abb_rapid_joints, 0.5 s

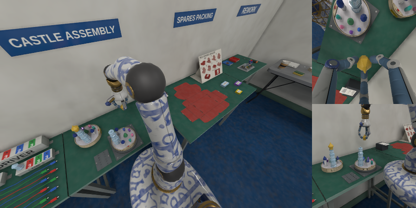R joints -3 17 0 100 0 61 3, 507 25 224, 4 0 -100, 100 0 4, 30, tips 0 -23 145, 20 12 145, -19 12 145. Torso joints 515. Base. Camera 6 106 739, 56 -39 -73, -57 -82 0
MoveAbsJ [-2.9,16.8,0.3,99.7,0.1,61.3,3.0], vmax, fine, tool0;
g_MoveTo 29.9;
Set_thumb [0.0,-22.6,144.8];
Set_index [20.3,11.8,145.3];
Set_middle [-19.5,11.7,144.6];
Set_torso [515.0];
Set_base [0.0,0.0,0.0];

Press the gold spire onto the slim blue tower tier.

MoveAbsJ [-13.6,7.7,5.7,110.4,-0.7,61.2,19.4], vmax, fine, tool0;
g_MoveTo 15.0;
Set_thumb [0.0,12.9,121.2];
Set_index [-22.3,-12.4,106.5];
Set_middle [20.5,-13.3,108.7];
Set_base [-0.1,0.0,0.0];
